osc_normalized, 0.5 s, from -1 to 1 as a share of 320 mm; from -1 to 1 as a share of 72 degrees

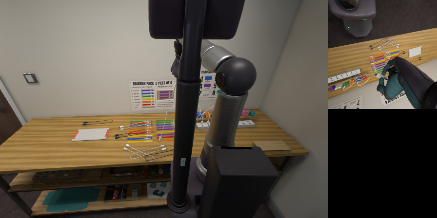R 426 96 541, 62 -44 -65, -37 57 -74, 2, tips 18 35 106, 18 58 108, 6 45 63, -10 42 56, -22 42 51. Base. Camera -369 199 823, 85 2 -52, 2 -100 0

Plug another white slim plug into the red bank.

[0.001, 0.001, 0.000, 0.000, 0.000, 0.000, 1.00, -0.003, -0.003, 0.000, 0.001, -0.001, -0.004, 0.000, 0.000, 0.000, 0.000, 0.000, 0.000, 0.000, 0.000, 0.000, 0.019, -0.311, -0.002]
